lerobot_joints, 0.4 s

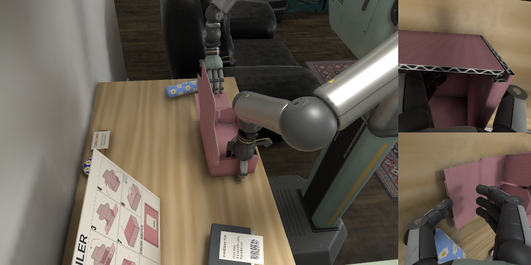R joints 61 63 -107 88 -35 21 21, 416 -301 46, -3 56 -83, -3 83 56, 40, tips 0 -30 145, 23 28 147, 0 28 147, -23 28 147. L joints 68 26 -116 100 -54 -27 71, 391 105 20, 5 -3 -100, -2 100 -3, 66, tips 0 42 145, 23 -40 146, 0 -41 147, -23 -41 146. Torso joints 872. Base. Camera 618 734 852, -10 -69 -72, -99 11 3
{"right_j1.pos": 61.1, "right_j2.pos": 63.2, "right_j3.pos": -107.1, "right_j4.pos": 87.8, "right_j5.pos": -34.7, "right_j6.pos": 20.9, "right_j7.pos": 21.1, "right_grip.pos": 32, "right_thumb_x.pos": 0.0, "right_thumb_y.pos": -30.2, "right_thumb_z.pos": 145.1, "right_index_x.pos": 23.0, "right_index_y.pos": 27.9, "right_index_z.pos": 146.6, "right_middle_x.pos": 0.0, "right_middle_y.pos": 28.0, "right_middle_z.pos": 146.7, "right_ring_x.pos": -23.0, "right_ring_y.pos": 27.5, "right_ring_z.pos": 146.6, "left_j1.pos": 68.3, "left_j2.pos": 26.2, "left_j3.pos": -116.3, "left_j4.pos": 100.2, "left_j5.pos": -54.0, "left_j6.pos": -27.3, "left_j7.pos": 71.0, "left_grip.pos": 52, "left_thumb_x.pos": 0.0, "left_thumb_y.pos": 42.4, "left_thumb_z.pos": 145.1, "left_index_x.pos": 23.0, "left_index_y.pos": -39.8, "left_index_z.pos": 146.5, "left_middle_x.pos": 0.0, "left_middle_y.pos": -41.4, "left_middle_z.pos": 146.6, "left_ring_x.pos": -23.0, "left_ring_y.pos": -40.6, "left_ring_z.pos": 146.5, "t1.pos": 872.2, "forward.pos": 0.0, "left.pos": 0.0, "turn_left.pos": 0.0}

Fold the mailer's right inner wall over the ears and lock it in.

{"right_j1.pos": 60.8, "right_j2.pos": 62.7, "right_j3.pos": -106.8, "right_j4.pos": 88.5, "right_j5.pos": -34.5, "right_j6.pos": 20.1, "right_j7.pos": 21.8, "right_grip.pos": 32, "right_thumb_x.pos": 0.0, "right_thumb_y.pos": -29.6, "right_thumb_z.pos": 145.1, "right_index_x.pos": 23.0, "right_index_y.pos": 28.2, "right_index_z.pos": 146.7, "right_middle_x.pos": 0.0, "right_middle_y.pos": 27.9, "right_middle_z.pos": 146.9, "right_ring_x.pos": -23.0, "right_ring_y.pos": 27.9, "right_ring_z.pos": 146.7, "left_j1.pos": 67.4, "left_j2.pos": 24.3, "left_j3.pos": -117.2, "left_j4.pos": 98.5, "left_j5.pos": -54.8, "left_j6.pos": -29.3, "left_j7.pos": 72.4, "left_grip.pos": 53, "left_thumb_x.pos": 0.0, "left_thumb_y.pos": 42.4, "left_thumb_z.pos": 145.2, "left_index_x.pos": 23.0, "left_index_y.pos": -53.7, "left_index_z.pos": 148.5, "left_middle_x.pos": 0.0, "left_middle_y.pos": -41.3, "left_middle_z.pos": 146.7, "left_ring_x.pos": -23.0, "left_ring_y.pos": -40.7, "left_ring_z.pos": 146.8, "t1.pos": 871.2, "forward.pos": 0.1, "left.pos": 0.0, "turn_left.pos": 0.0}
